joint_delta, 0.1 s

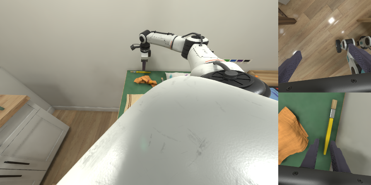R joints 72 72 -76 63 77 -76 -42, 482 -646 877, 12 -18 -98, 54 -82 21, 30. L joints 17 113 -1 129 118 -89 36, 289 368 1054, 0 0 -100, 0 -100 0, 128. Torso joints 364. Base. Head -54 49. Camera 116 -64 1331, 38 -54 -75, -81 -58 0

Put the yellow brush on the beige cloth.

R486477499453501524478500
